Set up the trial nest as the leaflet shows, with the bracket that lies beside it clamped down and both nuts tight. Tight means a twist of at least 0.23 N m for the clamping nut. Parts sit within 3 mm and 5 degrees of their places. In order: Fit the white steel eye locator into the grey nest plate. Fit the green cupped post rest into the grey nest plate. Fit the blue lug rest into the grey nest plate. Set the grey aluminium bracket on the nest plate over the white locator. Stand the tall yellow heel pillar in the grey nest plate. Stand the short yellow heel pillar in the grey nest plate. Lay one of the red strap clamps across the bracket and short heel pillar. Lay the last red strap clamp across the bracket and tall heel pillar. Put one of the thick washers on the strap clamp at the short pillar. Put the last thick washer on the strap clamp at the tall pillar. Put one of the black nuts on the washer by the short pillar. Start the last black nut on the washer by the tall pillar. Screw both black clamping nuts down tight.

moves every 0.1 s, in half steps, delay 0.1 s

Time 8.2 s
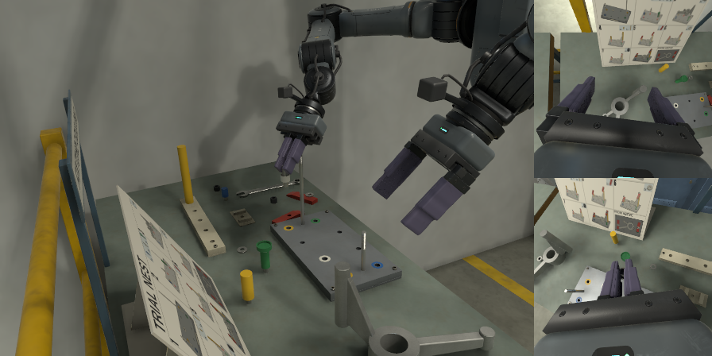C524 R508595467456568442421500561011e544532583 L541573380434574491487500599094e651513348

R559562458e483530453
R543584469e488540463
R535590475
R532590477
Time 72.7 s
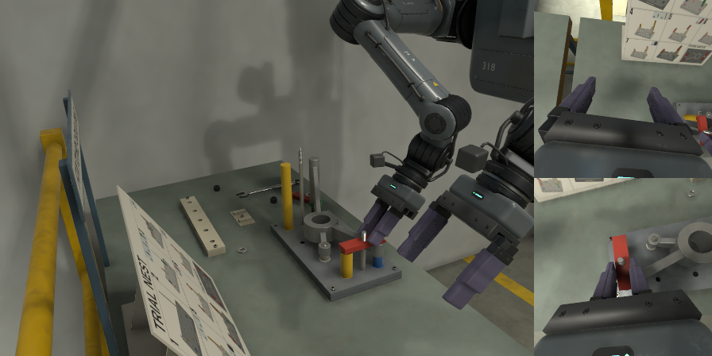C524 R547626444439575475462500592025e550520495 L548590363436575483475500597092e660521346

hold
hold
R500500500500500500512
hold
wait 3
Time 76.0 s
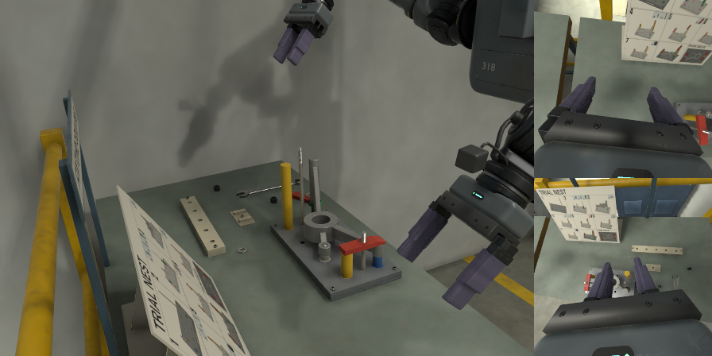C524 R510540496447574459440500580037e563493596 L548590363436575483475500597092e660521346

hold
R500500500
hold
L501500504500500500460
L504506522499502502460
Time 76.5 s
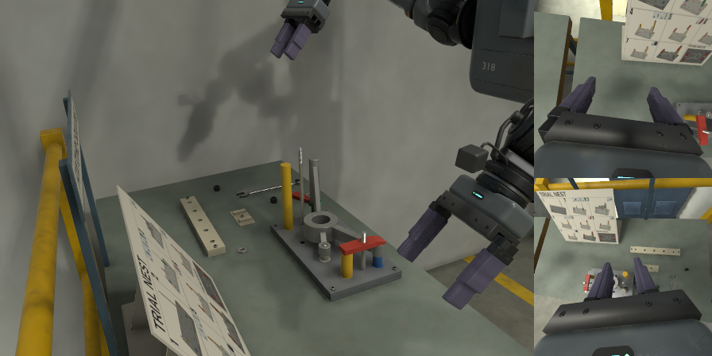C524 R509538497447574460440500580037e563493597 L548589363436575483475500597092e660521346

L507512546499506502460
L513518573500512500500
L515522595499514502500
L514524603499514502469e467500504
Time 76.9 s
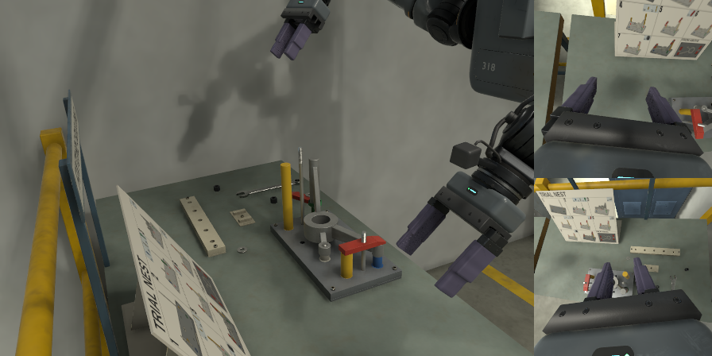C524 R509538497447574460440500580037e563493597 L550592373434574486479500598081e659521346

L514524603499516502500e458498506
L512524602499516502500e453504509
L512526604502516501500e442506511
L505526604502516501500e430502518
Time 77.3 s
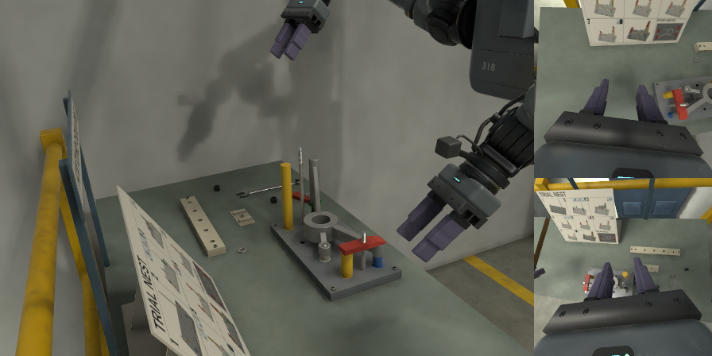C524 R509538497447574460440500580037e563493597 L553597396432573493491501600050e649522347

L502526603499516502500
L499524604499516502500
L495526605501516503500
L491526604501516503500e413516544
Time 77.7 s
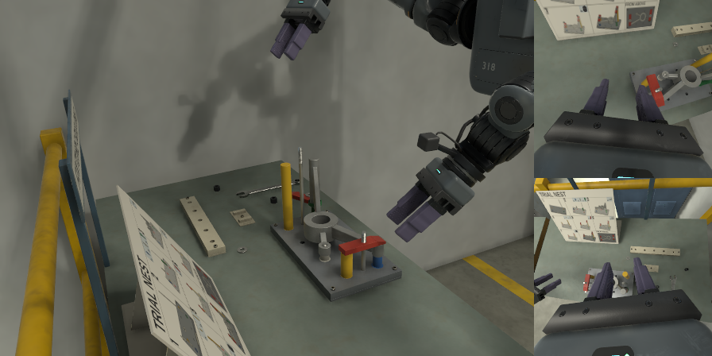C524 R509538497447574460440500580037e563493597 L553603419431572502503501600050e632524353

L489526601499516502500
L489526601499516502500
L491526604502516501500
L489524603502514501500e429528566
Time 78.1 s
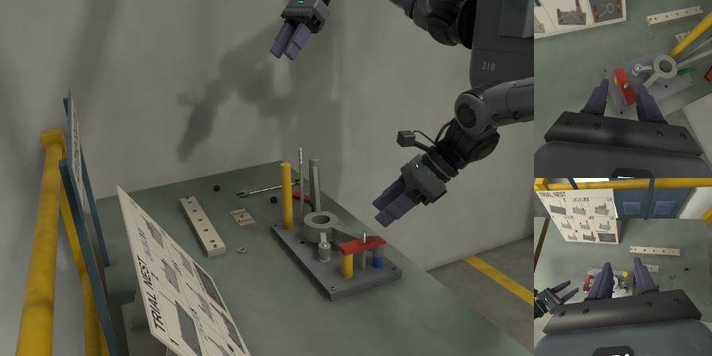C524 R509538497447574460440500580037e563493597 L551610445430571511517500599050e609530367

L487524603499514502500e431524573
L489526603499516502500e440528571
L491526604501516503500e450530573
L489526601501516503500e457528572
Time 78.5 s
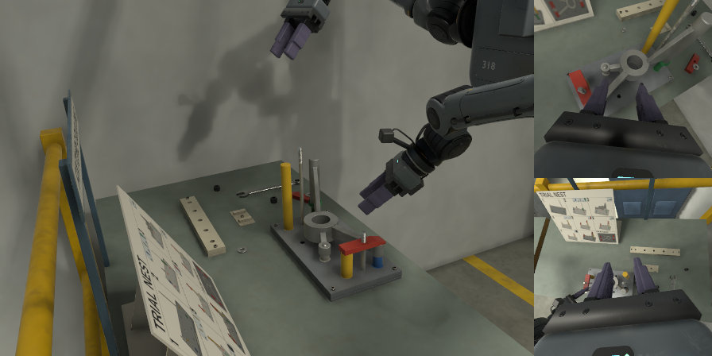C524 R509538497447574460440500580037e563493597 L548615466431570518526501596050e598535379

L485524602501516503500e460524574
L481524601501516503500e466522575
L479524600501516503500
L475526599502516501500
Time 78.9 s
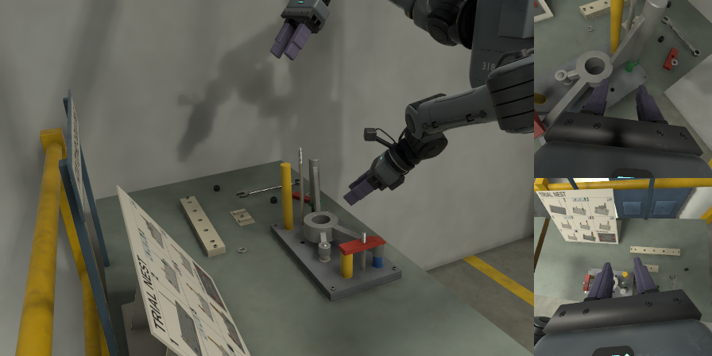C524 R509538497447574460440500580037e563493597 L544621491433569528539500592050e587542401

L472524598500516500500
L468524597499516502500
L464524596501516503500
L463524593501516503500
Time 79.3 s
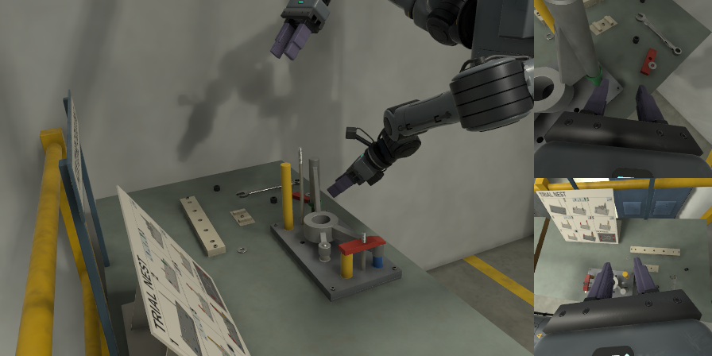C524 R509538497447574460440500580037e563493597 L539626511436568535549501587050e584546414

L463522591501516503500e503538570
L466522584502514501500e514558557
L471524566502510501500e519558548
R500500500 L476524543501506503500e518550535
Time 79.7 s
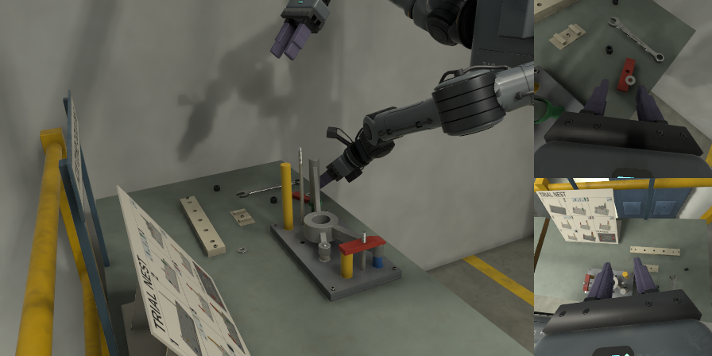C524 R509538497447574460440500580037e563493597 L531631531440567543558501581050e585554430

L483522520e515540519
L490514505500502500500e508522507
hold
hold
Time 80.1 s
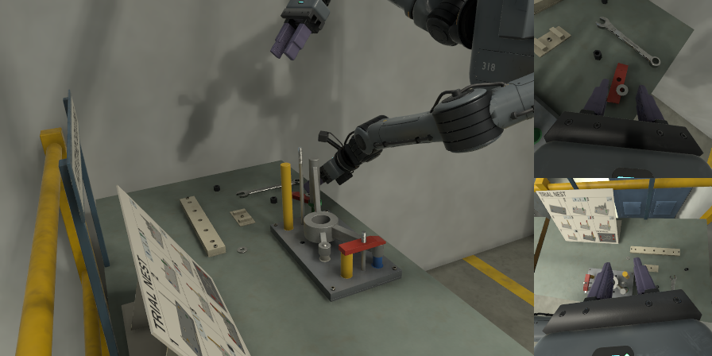C524 R509538497447574460440500580037e563493597 L527636538441567545561501579050e588562436

hold
hold
hold
L494514506e509518511
L487528515e518534522
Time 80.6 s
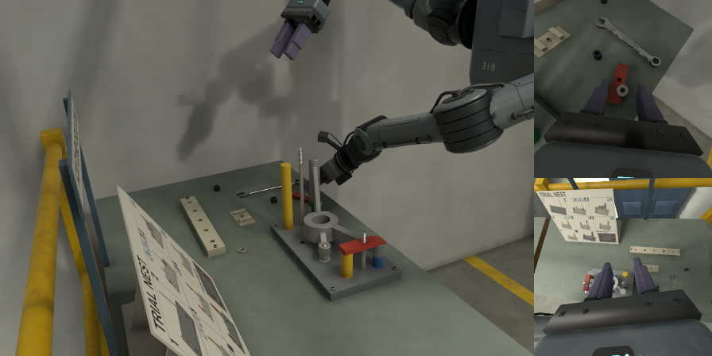C524 R509538497447574460440500580037e563493597 L527636538441567545561501579050e588562436

L487528515e520536523
L489524509e517530518
L492514504500498500500e512518510
hold
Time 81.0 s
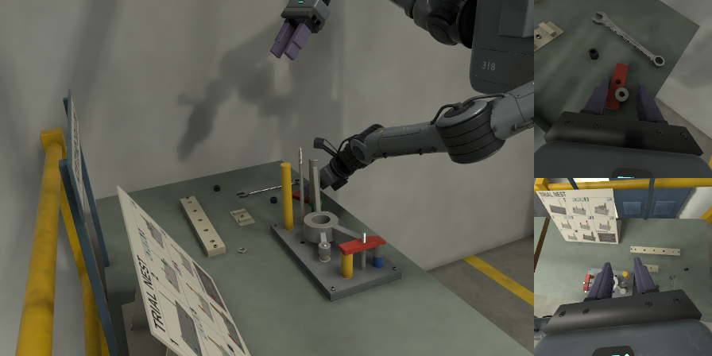C524 R509538497447574460440500580037e563493597 L524642541441567545561500579050e592569441

hold
L500500500500500500460
L500500500500500500460
L500500500500500500460
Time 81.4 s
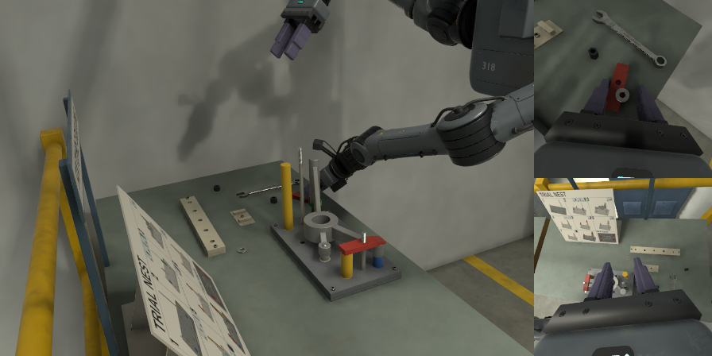C524 R509538497447574460440500580037e563493597 L524642541441567545561500580050e592570441

L500500500500500500460
L502500501500500500470
hold
hold
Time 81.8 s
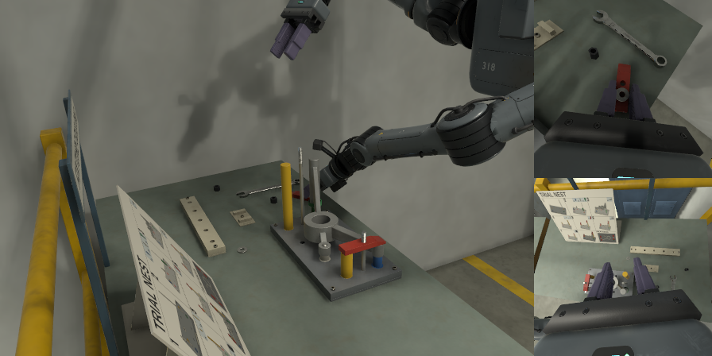C524 R509538497447574460440500580037e563493597 L524642541441567545561501580026e592570441

hold
R490520512501508496512 L501478498
R482542526505518491500 L507456492
R472564535506528487500 L525452466501498498500
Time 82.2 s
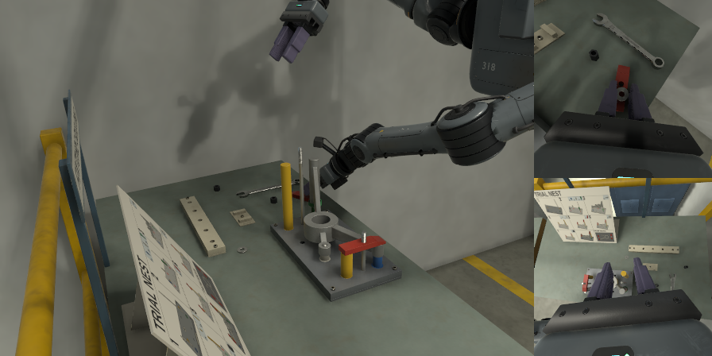C524 R508542499447576463443501582037e563493596 L524639541440567545561500580023e592570440

R465580546507534483500e481502480 L544458438500494500500
R470590549508538481500 L557468424500492500500
R476592551508540481500 L559474418500492500500
R486594550508540481500 L553476412500492500500
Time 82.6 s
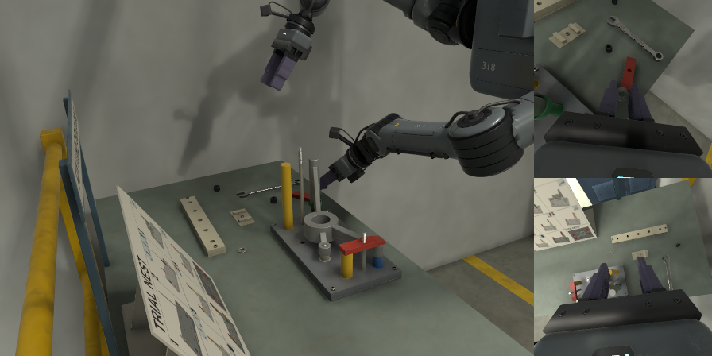C524 R501559509450584481467502594049e559494593 L535630527439567542557500582023e590568423

R495596549507540479500 L544476405501494498500
R504596547502540480500e480518483 L535476402501494498500
R510596547502538480500 L527476399500492500500
R513596546500538479500 L523478398500492500500
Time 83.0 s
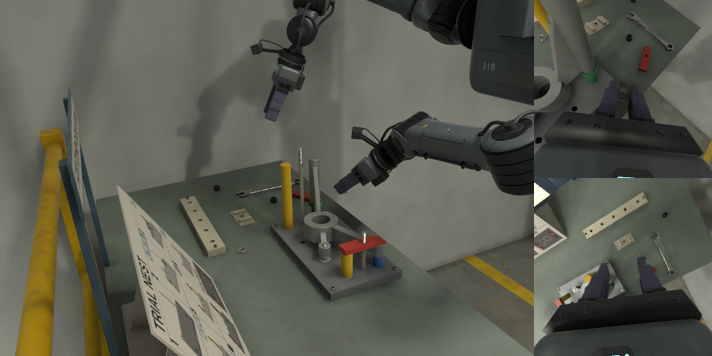C524 R500581520460592498498501600049e553499588 L544624506437567539553500585023e595566402

R512596543498538480500 L521476398500492500500
R514596542496538480500 L519476397498492499500
R519596541496540480500 L517476397498492499500
R527594540493540481500 L511476397500492500500
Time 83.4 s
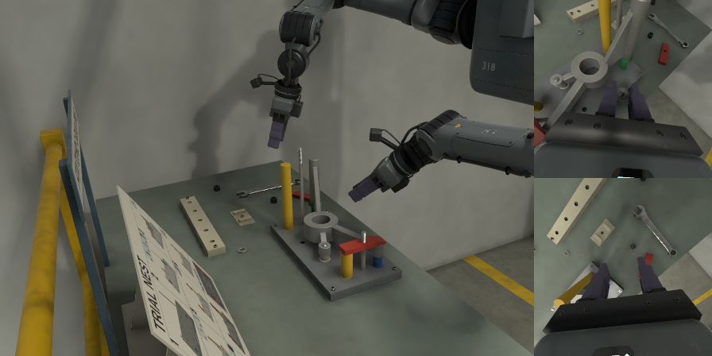C524 R503603530476597506527501596049e549507587 L548619483434567535547500588023e603561382

R537590535491538482500 L504476394500492500500
R546588533491538482500e508564530 L492476397500492500500
R549584530491538482500e513564533 L483478400500492500500
R546576527490534484500 L480480410500494500500
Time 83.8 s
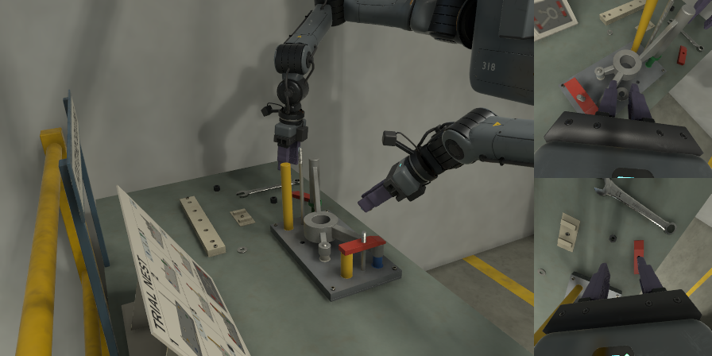C524 R512623538492600504555501583049e549519591 L548613460432567531542500591023e617554365

R538564520493526489500 L480484423500494500500
R524550512496516492500e507536513 L482488442
R509534505497508497500 L488492463500498500500
R501516503 L495496484
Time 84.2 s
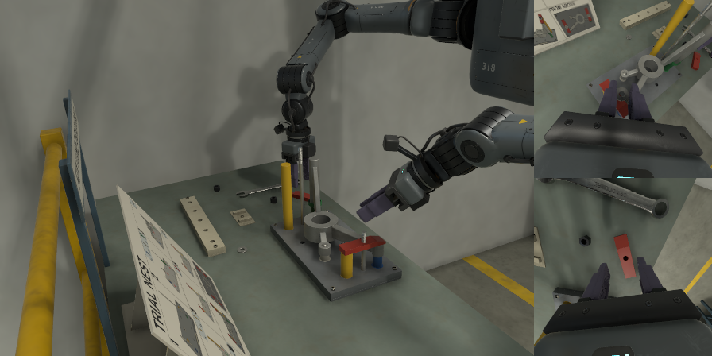C524 R519636541500600500569500573049e552529596 L545610445431567529539500592023e627548357

L497498495
hold
hold
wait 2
R504516501500492500500
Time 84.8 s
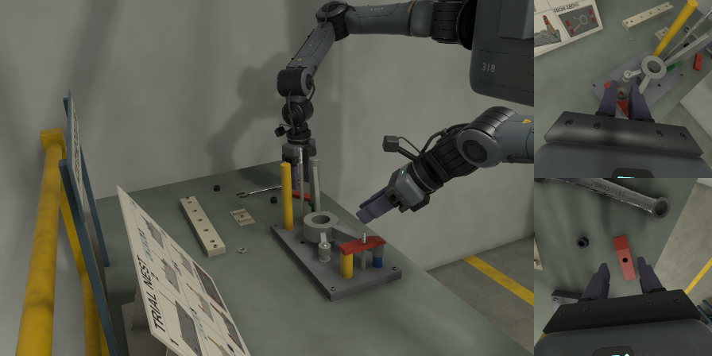C524 R519637541500600500569500572049e552530596 L544610443431567529538500592023e629548356

R506530502500488500500
R506534502500490500500
R504532501500494500500
R501528503500496500500
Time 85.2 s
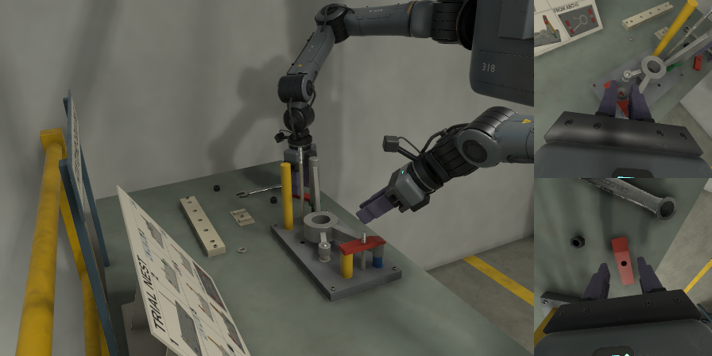C524 R520642542500600500564500577049e551532595 L544610443431567529538500592023e629548356

R500524500
R500512500
R500504500
hold
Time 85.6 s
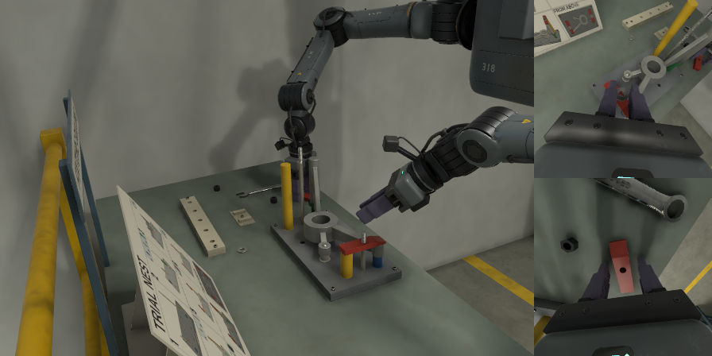C524 R520647542500600500563500578049e550534594 L544610443431567529538500592023e629548356

R500500500500500500460
R500500500500500500460
R500500500500500500460
hold
R500500500500500500460
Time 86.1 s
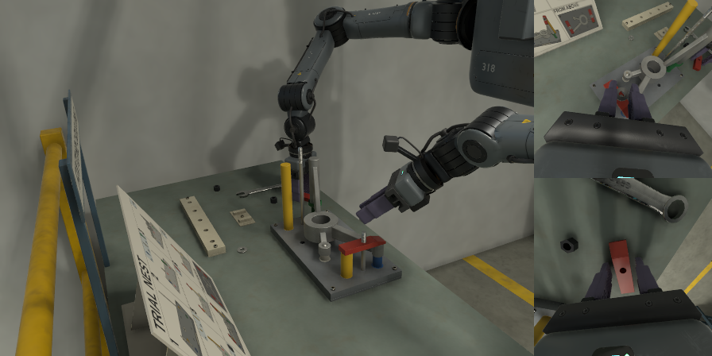C524 R520647542500600500563500578035e550534594 L544610443431567529538500592023e629548356

R500500500500500500472
hold
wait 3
R500476500
R496456499500504500500
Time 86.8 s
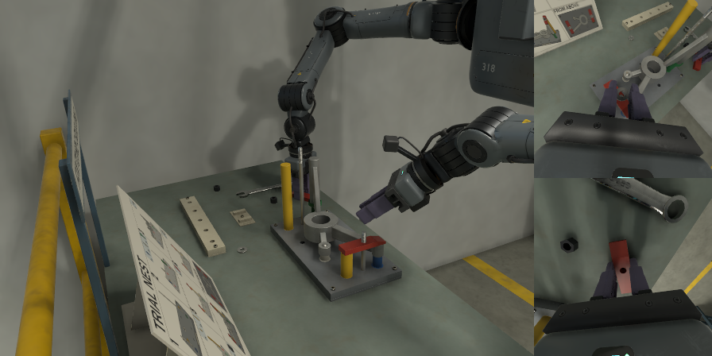C524 R521647542500600500563500578025e550534594 L544610443431567529538500592023e629548356

R468454496500522500500
R444460491500540500500
R441460480500550500500e480482471 L498498499
R453456469500554500500
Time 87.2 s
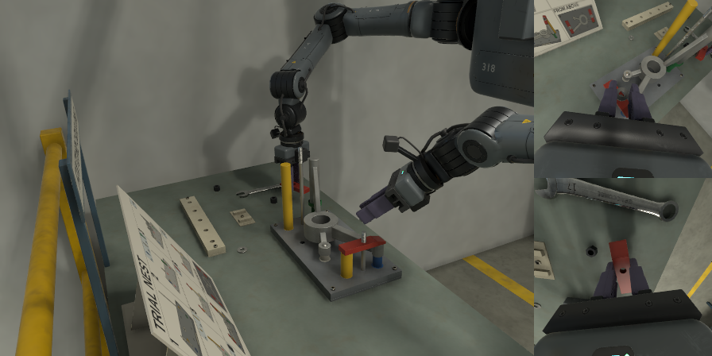C524 R511636540500600500581500559025e549530592 L544609443431567529538500592023e629547356

R473448458500554500500
R491440449500554500500
R496434444500556500500
R497430442501556498500e483468467
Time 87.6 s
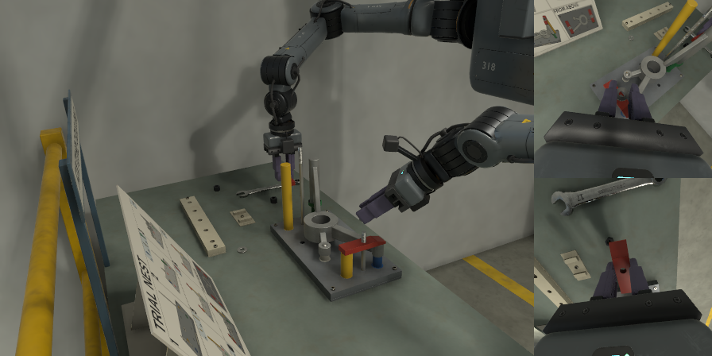C524 R508625531500600500597501525025e546528587 L544610443431567529538500592023e629547356

R497430442501554498500e481454459
R497430442500554500500e485444455
R499432443500556500500e489436455
R499432443500556500500e492438451
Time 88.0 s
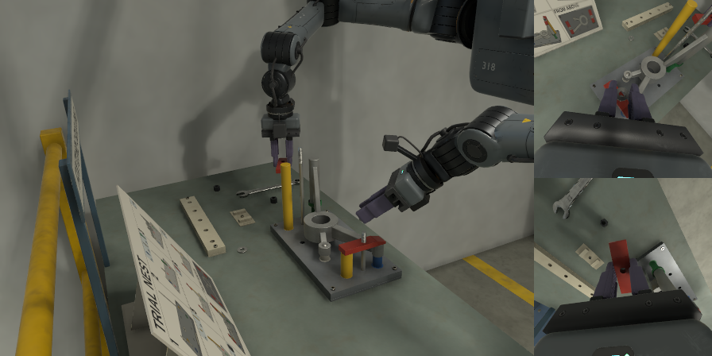C524 R507610518500600500598500483025e542519579 L544609443431567529538500592023e629547356

R497430442500556500500e495448456
R498432445500556500500e497452455
R500434446498554499500e500450452
R506436447498554499500e506446454
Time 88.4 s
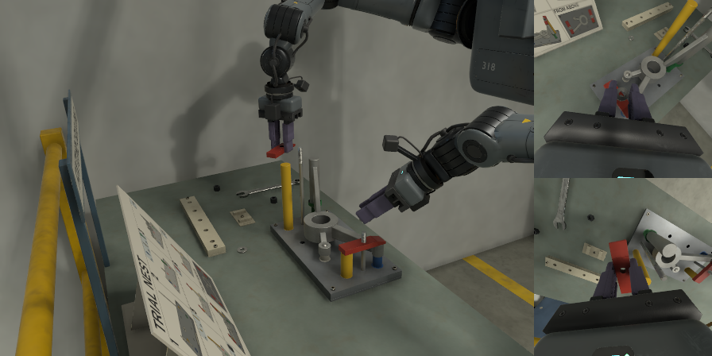C524 R507595505500600500582500443025e541506568 L544609443431567529538500592023e629547356

R521446454500556500500e508456467
R536460465500556500500e510464480
R551482478500550500500e508478496
R554502487501540498500e502498507
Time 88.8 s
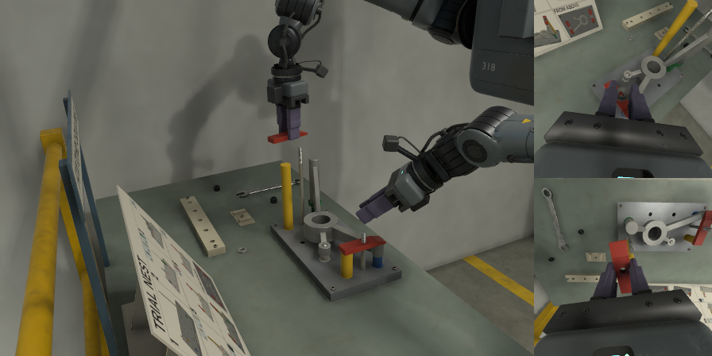C524 R515584496499600500548501412025e543495561 L544609443431567529538500592023e629547356

R535520494499524497500e497510503
R511528499
R500518500
hold
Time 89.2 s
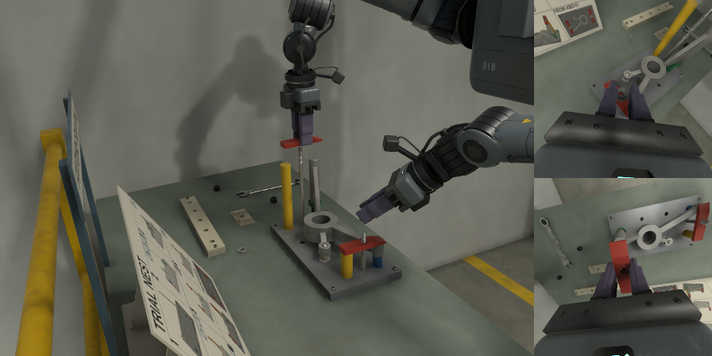C524 R519589495501600500538500408025e542497562 L544609443431567529538500592023e629547356

hold
R492502498499500502500
R487506496
R490508497
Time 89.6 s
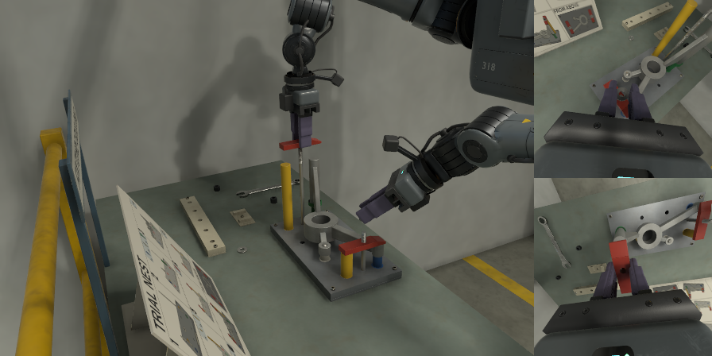C524 R518590495500600500538500408025e542498561 L544609443431567529538500592023e629547356

R496506499
R500506500
R500506500
hold
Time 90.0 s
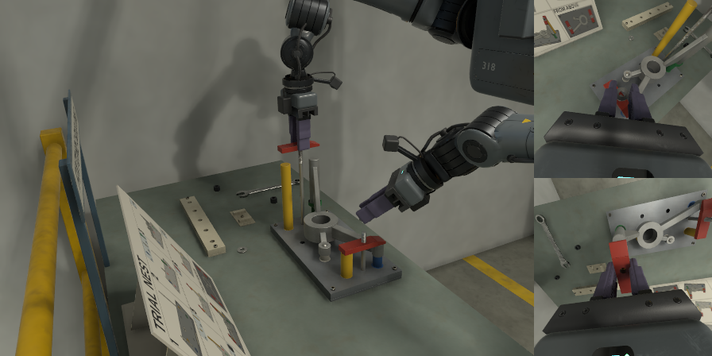C524 R518591494500600500538500408025e542499561 L544609443431567529538500592023e629547356

hold
hold
R498510499
R498520499
R498524499
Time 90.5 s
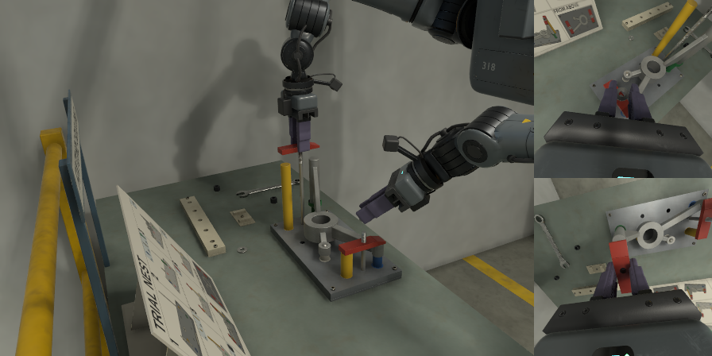C524 R518593494500600500538500408025e541500561 L544609443431567529538500592023e629547356

R498524499
R498522499
R498518499
R498510499
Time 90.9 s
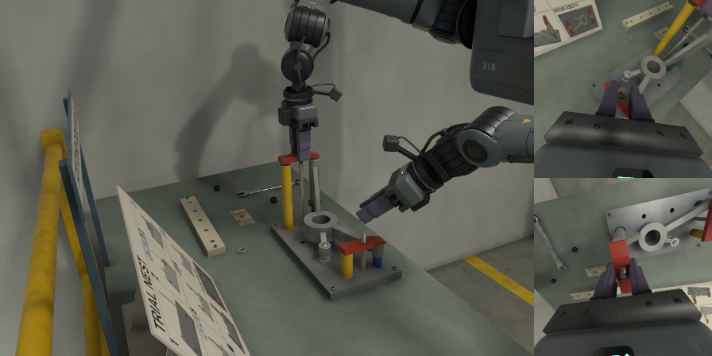C524 R518598494500600500538500408025e540503560 L544609443431567529538500592023e629547356

hold
hold
R498504499500500500513
hold
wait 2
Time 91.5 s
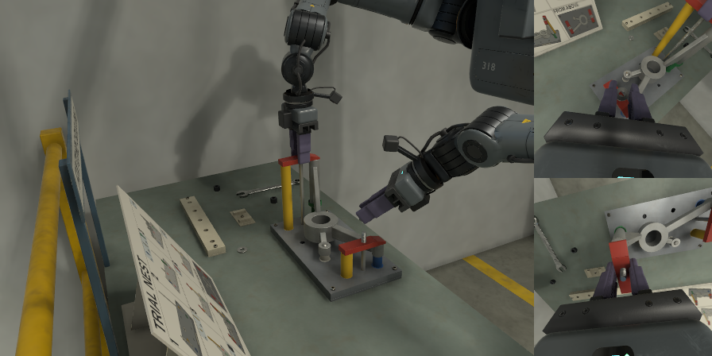C524 R518599494500600500538500408025e540503560 L544609443431567529538500592023e629547356

R500502500
hold
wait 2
R500476500 L500508500
R499452502500498500500e511470504 L502516501
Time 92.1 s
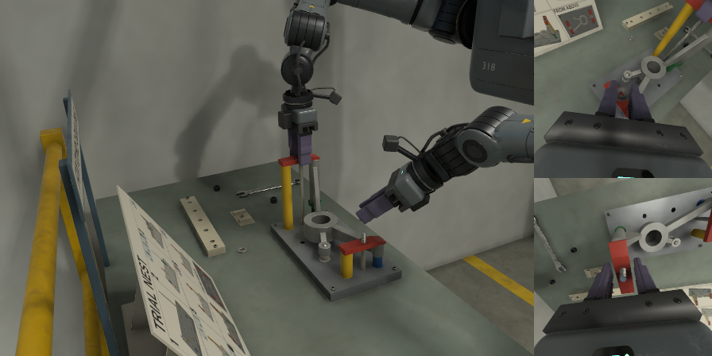C524 R517600494500600500538500408038e540504560 L544609443431567529538500592023e629547356

R493440508500488500500 L502520501
R486442517500474500500 L503520499
R479464527500460500500 L503518499
R475488534500450500500 L500516500
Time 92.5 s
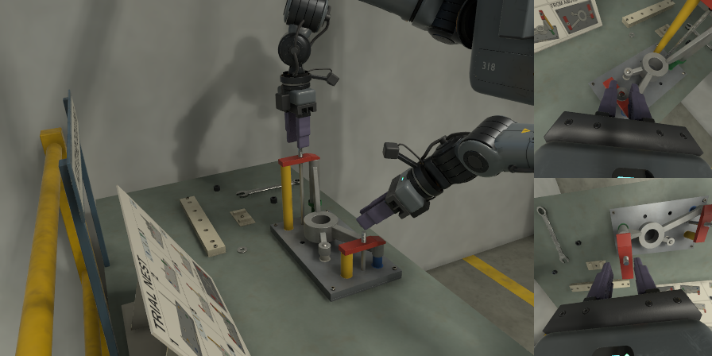C524 R516588496500600500547500412038e543497562 L544613443431567529538500592023e629550356

R472500535502448501500 L500510500
R472500535502446501500e508490513
R472500535500446500500e508488513
R472500535500446500500e508492515
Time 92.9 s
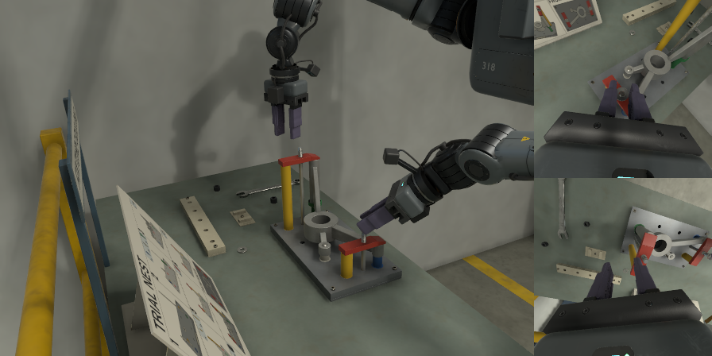C524 R510586504500600500578500437038e544495566 L544616443431567529538500592023e630551357

R472500535500446500500e507494513
R472500535500446500500e507494511
R472500537502446501500e505496510
R472500537504446501500e500510513
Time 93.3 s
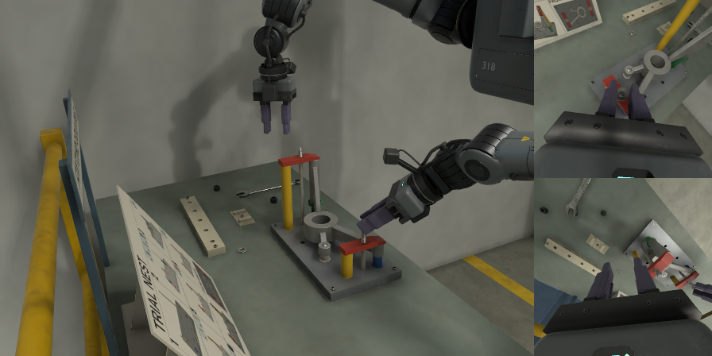C524 R504586512500600499597500474038e546494569 L545616443431567529538500592023e630551356

R472500535504446501500
R472502537506446502500
R470500537509446505500
R472500537511446505500
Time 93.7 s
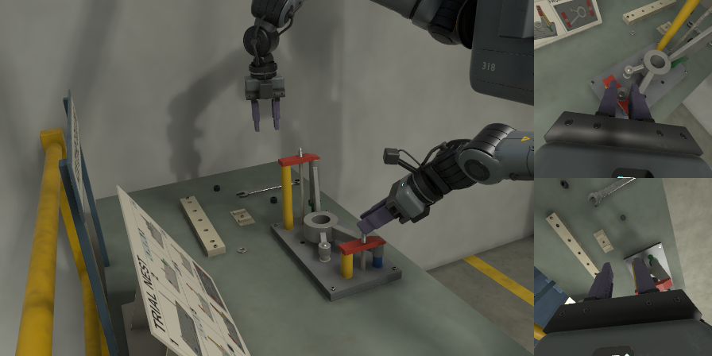C524 R497586520499600502599501516038e546495570 L545616443431567529538500592023e630551356

R472500535513446506500e499504504
R470504535512448508500e500506508
R473510533511450512500e503508518
R473512532512450514500e504514526
